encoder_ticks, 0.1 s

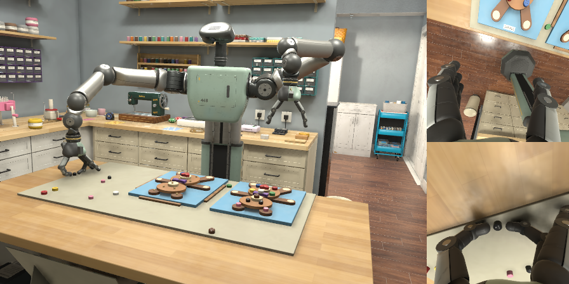R joints 102 57 -128 73 -65 14 -48, 553 -509 869, 1 1 -100, -91 42 0, 25, tips 0 -22 129, 23 103 129, 0 21 130, -23 103 129. L joints 167 60 -145 130 -84 34 -125, 372 350 1133, 0 0 -100, 0 -100 0, 126, tips 0 76 145, 23 -74 147, 0 -74 147, -23 -74 147. Torso joints 744. Base. Camera 1864 349 1324, -96 -20 -19, -21 98 4
3210,2692,595,2881,1312,2210,1504,25,0,-22,129,23,103,129,0,21,130,-23,103,129,3947,2731,400,3529,1090,2439,622,126,0,76,145,23,-74,147,0,-74,147,-23,-74,147,744,0,0,2048

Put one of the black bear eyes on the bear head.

3209,2692,595,2879,1313,2211,1504,14,0,-16,129,23,102,129,0,16,130,-23,102,130,3947,2730,400,3529,1091,2440,622,126,0,76,145,23,-74,147,0,-74,147,-23,-74,147,744,0,0,2048
